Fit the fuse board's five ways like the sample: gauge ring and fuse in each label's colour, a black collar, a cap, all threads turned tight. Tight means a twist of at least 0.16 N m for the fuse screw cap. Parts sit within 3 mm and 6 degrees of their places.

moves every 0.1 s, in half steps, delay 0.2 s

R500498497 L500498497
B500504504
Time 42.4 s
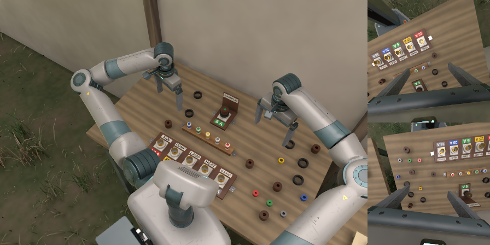C555 R577747412500600500436500577128e614691336 L476756465500600500436500577128e397716455

B498514514
B496528528
B495541540
B493550549
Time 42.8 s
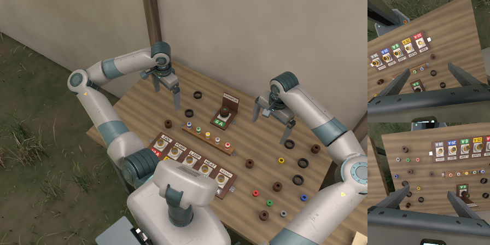C555 R573747417499600500434499575128e612691340 L471755466499600500434499575128e393716455

B492554553
B492553553
B493547548
B494538539
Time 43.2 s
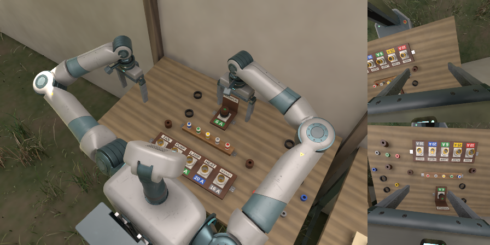C555 R538747444500600500424500565128e591691370 L431756478500600500424500565128e359716455

B496526527
B499513514
hold
hold
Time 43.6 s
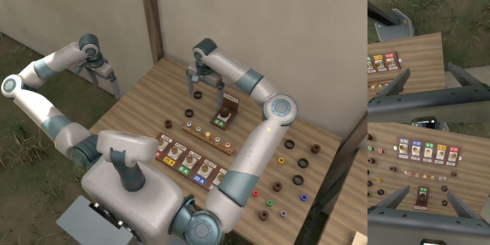C555 R513747458501600500418501557128e572691393 L402756482500600500418500557128e330715451

hold
hold
hold
hold
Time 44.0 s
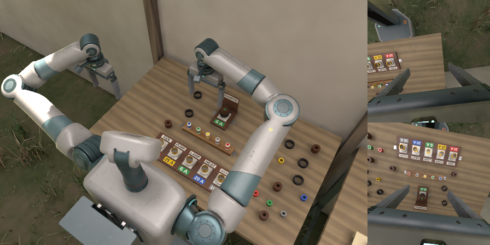C555 R515747458500600500418500557128e571691395 L404756481499600500418500557128e329715451

hold
hold
hold
hold
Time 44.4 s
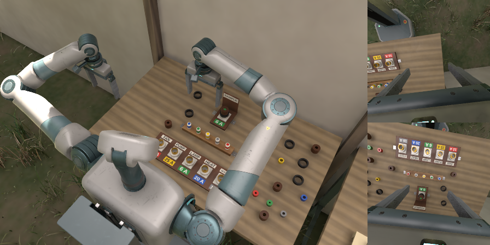C555 R514747458500600500418500557128e570691395 L403756482500600500418500557128e329716451

hold
hold
R501492496 L500492497
R502480497e498484503 L501478496e502478501
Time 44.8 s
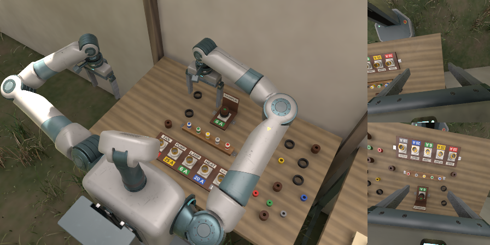C555 R514747458500600500418500557128e570691395 L403756481500600500418500557128e329716451

R502462497e498466503 L501462496e502460501
R501444496e498450503 L501444496e502444501
R501432496e496440502 L501432496e503436502
R501430496e495440503 L501428496e503434502
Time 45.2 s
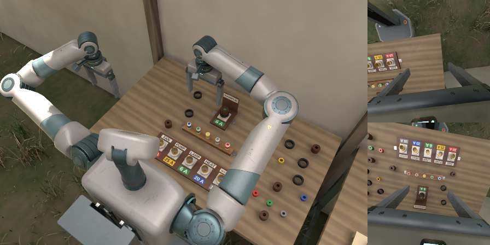C555 R514744458500600500418500557128e570689395 L403752482500600500418500557128e329713451

R500434497e495440503 L501432498e503436502
R500436497e495442503 L501436498e502436501
R500440497e498444503 L500440497e502440501
R501440496e498444503 L501440496e502440501
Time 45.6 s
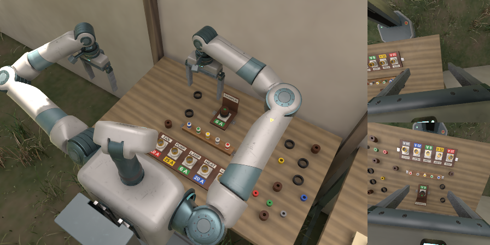C555 R514733458500600500418500557128e570679395 L403742481500600500418500557128e329704451

R501440496e498444503 L501440496e502440501
R501440496e498446503 L501440496e502440501
R501444496e498448503 L501444496e502442501
R500454497e499454504 L501454496e500448500
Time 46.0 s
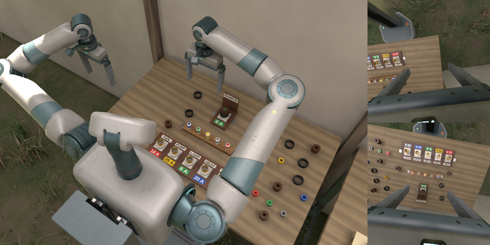C555 R514725458500600500418500557128e570670395 L403734481500600500418500557128e329694451

Re499468504 L500470497e500464500
R500486497
L500494497
R502496497
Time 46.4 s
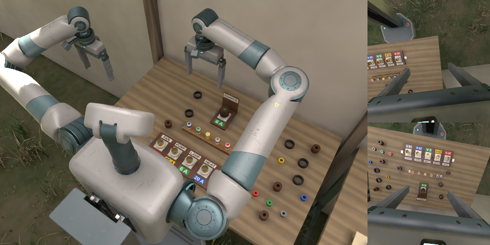C555 R514717458500600500418500557128e570662395 L403726481500600500418500557128e329686451

hold
hold
hold
R512516479
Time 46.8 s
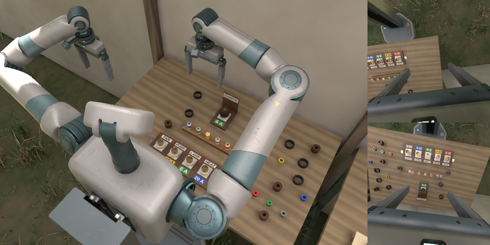C555 R514717458500600500418500557128e570661395 L403726482500600500418500557128e329686451

R525538459500500500460
R544570430500500500460
R559592409500500500460
R570606395500500500460
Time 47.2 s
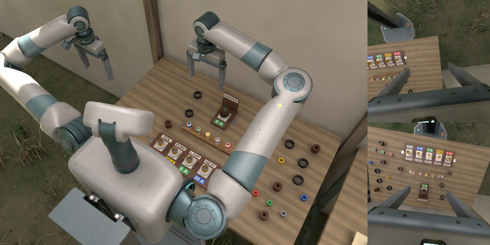C555 R516721455500600500418500557105e573662394 L403726482500600500418500557128e329686451

R572614389500500500463
R572616386e592566415
R572618386
R572616386
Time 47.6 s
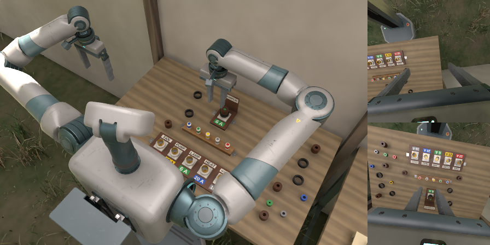C555 R527737440500600501418500557043e587671383 L403726481500600500418500557128e329686451

R573618384499500502500
R573618384
R574618386
R573618384
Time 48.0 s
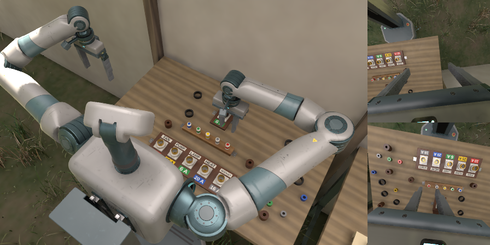C555 R538756422500600501418500557043e601682369 L403726482500600500418500557128e329686451

R572616386e548570377
R572616386e540564374
R572616386
R574618386
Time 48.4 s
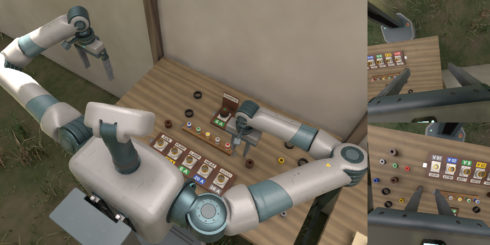C555 R550775405500600500418500557043e610695350 L403726481500600500418500557128e329686451

R573616387
R566606397
R557592410
R541570435e499522430
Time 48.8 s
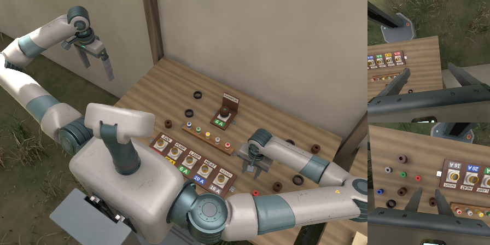C555 R561794388500600500418500557043e615705328 L403726481500600500418500557128e329687451

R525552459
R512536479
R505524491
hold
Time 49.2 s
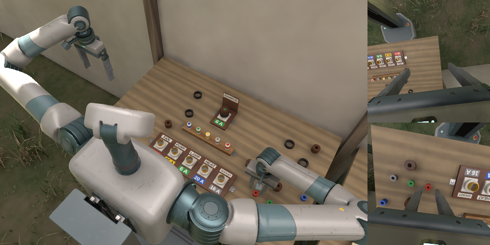C555 R568805378500600500418500557043e616710314 L403726481500600500418500557128e329686451

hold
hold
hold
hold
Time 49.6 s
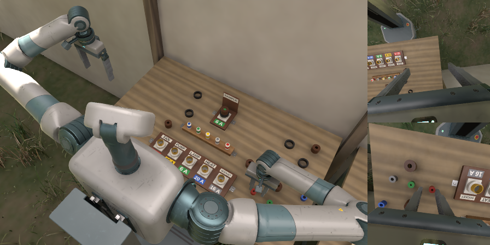C555 R568808377500600500418500557043e616711313 L403726481500600500418500557128e329686451

hold
R500498497
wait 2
R483498512
R466498527
R451498540
R448500543
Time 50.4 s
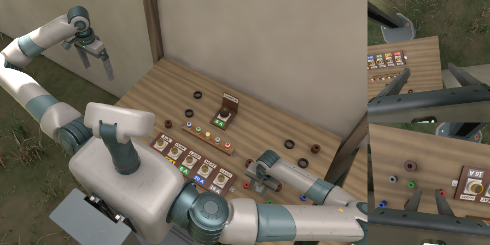C555 R568808377500600500418500557043e616711313 L403726481500600500418500557128e329686451

R455500538
R465500528
R478498518
R487498510
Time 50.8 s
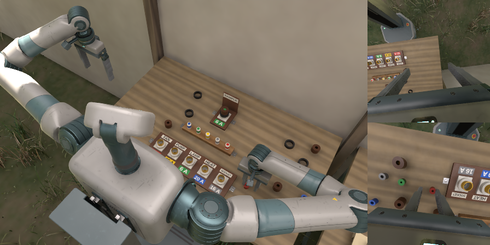C555 R560808384500600500418500557043e615714324 L403726482500600500418500557128e329686451

R493498505
hold
hold
hold
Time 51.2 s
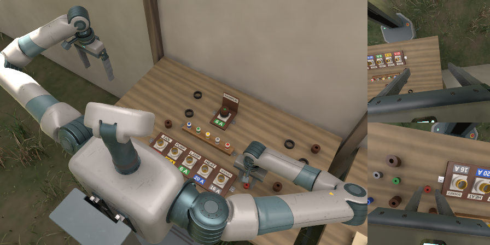C555 R557808387500600500418500557043e614715329 L403726481500600500418500557128e329686451

hold
R504502498
R510506497
R510518497
R508528496
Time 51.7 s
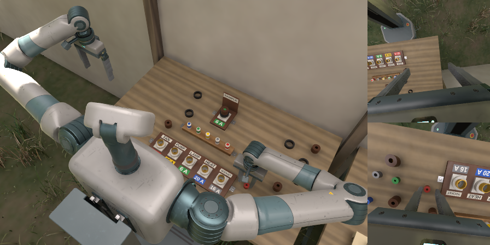C555 R557808387500600500418500557043e614715329 L403726481500600500418500557128e329686451

R504534498e496514505
R502536497e495516506
R501528498e497510508
R500518497
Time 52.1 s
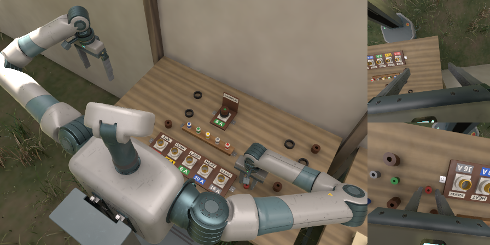C555 R559812387500600500418500557043e614717328 L403726481500600500418500557128e329686451

hold
hold
hold
R501500498500500500460
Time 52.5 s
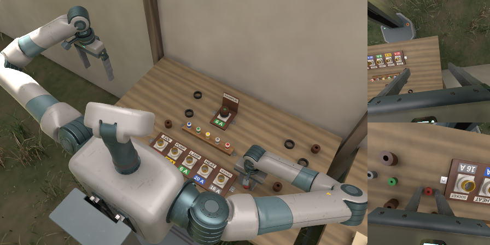C555 R558815387500600500418500557043e613718329 L403726481500600500418500557128e329686451

R501500498500500500460
R500500497500500500468
hold
R500496497
R498474499
R490448503
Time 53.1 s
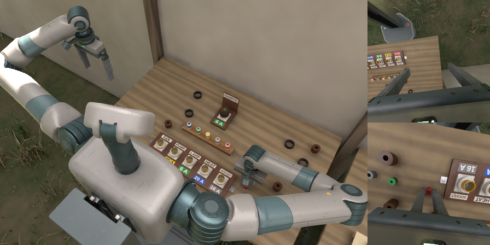C555 R559815387500600500418500557024e613718329 L403726481500600500418500557128e329686451

R465420518
R433410534
R400426554e473486621
R376450568e456500654
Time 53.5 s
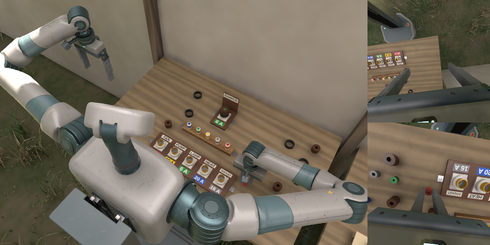C555 R556807389500600500418500557024e614716330 L403726481500600500418500557128e329686451

R361472577e438514670
R354484579e421524672
R352490579e411524666
R352492579
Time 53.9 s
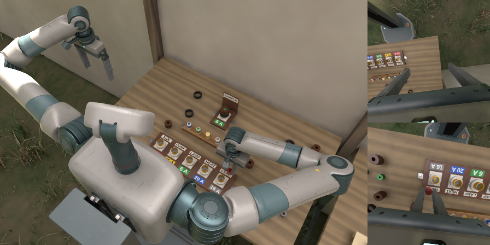C555 R537799400500600500418501557024e608714351 L403726482500600500418500557128e329686451

R352492579
R352494579
R352494579
R352494579e370514617
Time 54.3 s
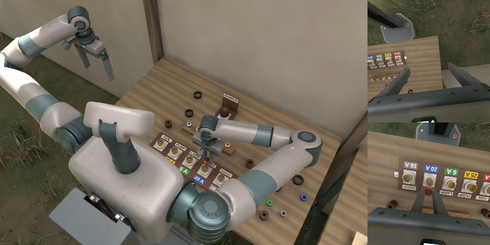C555 R514798413500600499418501557024e593718377 L403726482500600500418500557128e329686451

R352492579e365508608
R353492581e362502598
R354492579
R358496577
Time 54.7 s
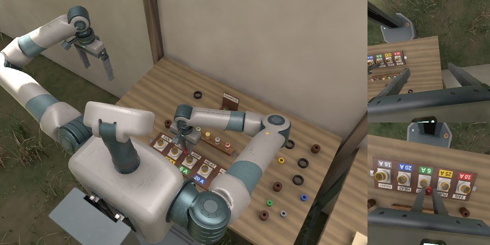C555 R491798426500600499418501557024e573721397 L403726482500600500418500557128e329686451

R373500568
R394506557
R429516536
R461522520
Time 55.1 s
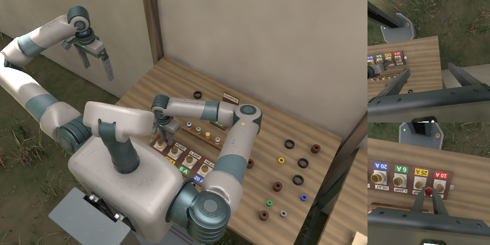C555 R471797437500600499418501557024e551722409 L403726482500600500418500557128e329685451

R485524506
R496518502
hold
hold
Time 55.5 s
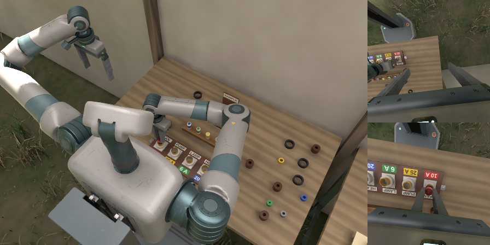C555 R462801442500600500418500557024e541724412 L403726482500600500418500557128e329685451

hold
R501500496
hold
hold
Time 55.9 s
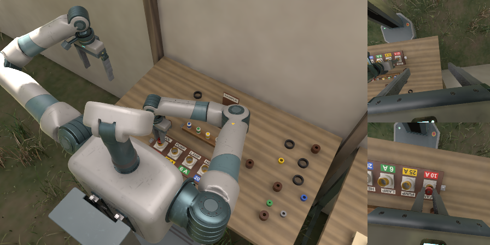C555 R462802442500600500418500557024e541725412 L403726482500600500418500557128e329685451

hold
hold
hold
R502498497
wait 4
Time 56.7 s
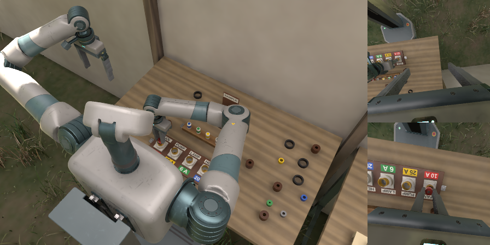C555 R462802442500600500418500557024e541726412 L403726482500600500418500557128e329685451

hold
R497498498
R496498499
hold
R497500498
R500502497
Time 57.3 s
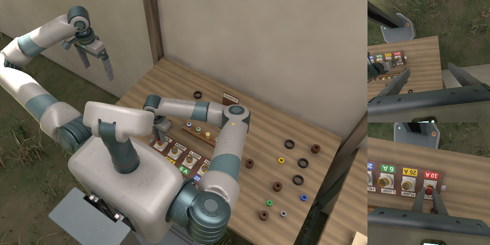C555 R462802442500600500418500557024e541726412 L403726482500600500418500557128e329685451

R500506497
R500510497
R500510497
R500508497
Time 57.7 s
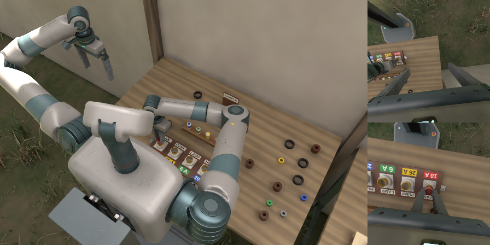C555 R461803442500600500418500557024e540726412 L403726482500600500418500557128e329685451

hold
hold
R501496498
R500490497
hold
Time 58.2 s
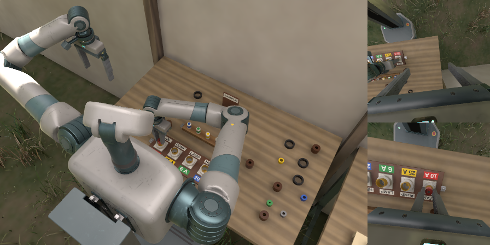C555 R461804442500600500418500557024e540727412 L403726481500600500418500557128e329685451

R500490497
R500496497
R500500497
R500506497
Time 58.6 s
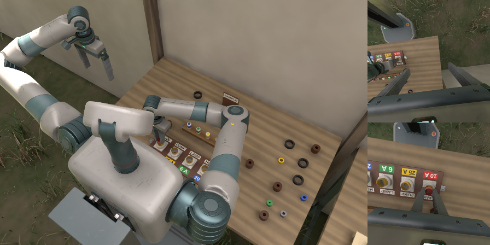C555 R461803442500600500418500557024e540726412 L403726482500600500418500557128e329685451

R500508497
hold
hold
hold
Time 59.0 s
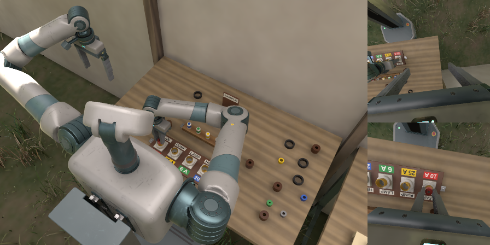C555 R461804442500600500418500557024e540727412 L403726482500600500418500557128e329685451

R500496497
R500490497
R501486498
R501486498
R502490497
hold
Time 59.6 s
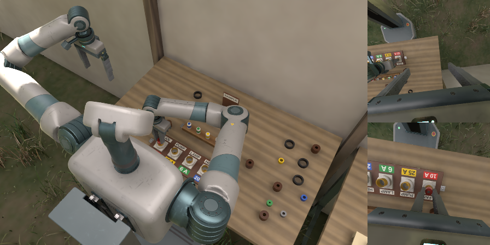C555 R461803442500600500418500557024e540726412 L403726482500600500418500557128e329685451

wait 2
R500500497
R500502497
hold
R502502497
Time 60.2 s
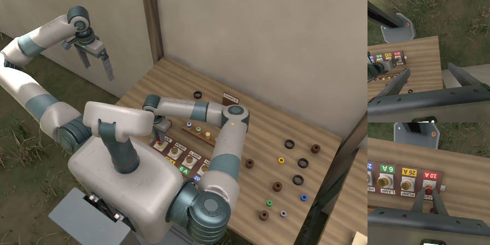C555 R461802442500600500418500557024e540726412 L403726482500600500418500557128e329685451

R502502497
R502504497
R501506496e496498502
R500508497
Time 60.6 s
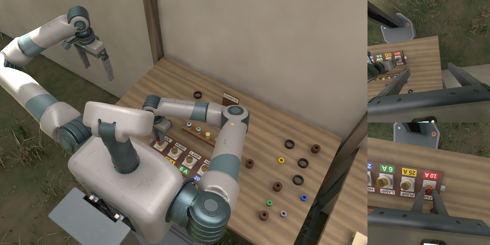C555 R461803442500600500418500557024e540726412 L403726482500600500418500557128e329685451

R500506497
hold
hold
R500496497
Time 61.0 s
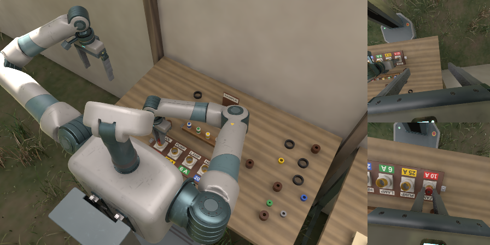C555 R461804442500600500418500557024e540726412 L403726482500600500418500557128e329685451

R500490497
R501488498
R500486500
hold
hold
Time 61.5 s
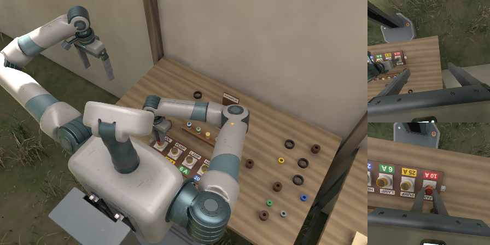C555 R461803442500600500418500557024e540726412 L403726482500600500418500557128e329685451

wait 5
R500500497
hold
R500504497
R500506497
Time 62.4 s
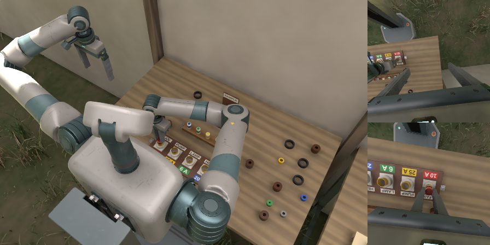C555 R461802442500600500418500557024e540725412 L403726482500600500418500557128e329685451

R500510497
R500510497
hold
hold
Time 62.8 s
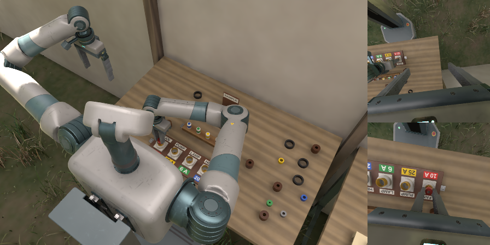C555 R461804442500600500418500557024e540726412 L403726482500600500418500557128e329685451

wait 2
R501504498
R501508498
R502510497
R501506496501500498513
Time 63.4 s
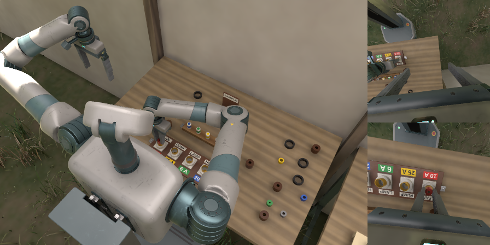C555 R461805442500600500418500557024e540727412 L403726482500600500418500557128e329685451

hold
R500500497
hold
R501494498 L504500495
